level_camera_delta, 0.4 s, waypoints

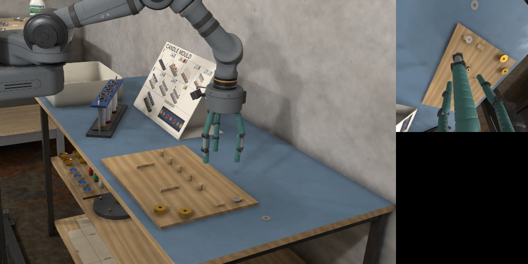R 90 573 1293, -1 100 0, 19 0 -98, 86. Base. Camera 693, 2 37 93, 100 -5 0

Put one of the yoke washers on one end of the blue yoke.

R547532436499502499500
